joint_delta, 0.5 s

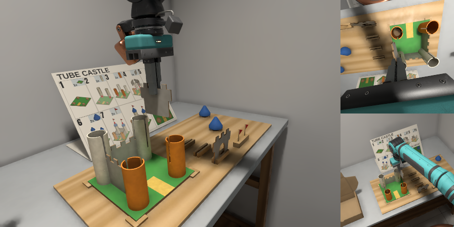R joints -4 -7 105 0 82 7, 584 37 223, 0 -1 -100, 5 100 -1, 2. Camera 292 397 313, 54 -78 -32, -83 -55 -7

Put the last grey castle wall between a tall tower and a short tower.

R495505504504493554498
